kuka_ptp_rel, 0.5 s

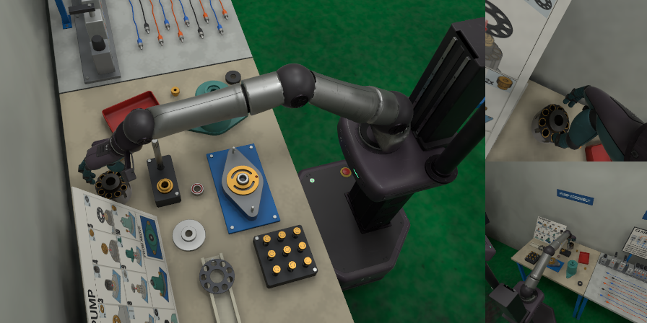R joints 3 58 5 38 -14 48 16, 821 -32 946, 0 0 -100, 98 -21 0, 64, tips 15 7 124, 24 86 126, 6 86 125, -10 40 66, -22 39 60. Torso joints 595. Base. Camera 686 576 2022, -17 -46 -87, -96 28 4

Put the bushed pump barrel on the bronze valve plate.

PTP_REL {A1 0.21, A2 0.31, A3 -0.23, A4 3.62, A5 0.06, A6 -4.02, A7 0.72}
GRIP(64.1)
